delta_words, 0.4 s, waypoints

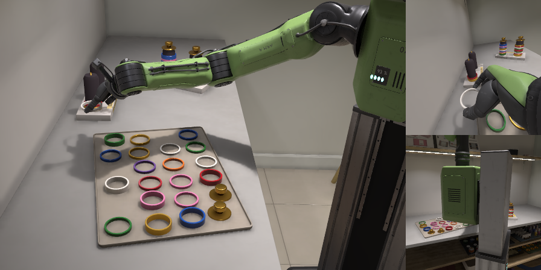R -285 523 1148, -67 73 12, 14 -3 99, 37, tips 15 11 125, 15 82 125, 6 44 71, -10 40 63. Base. Camera 1450, 2 47 88, 100 -5 0

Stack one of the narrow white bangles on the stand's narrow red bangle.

R left 36 up 51 away 144 tipnear 1 cw 19 close 3t500502500i500498500m500500500r500500500 B500500500
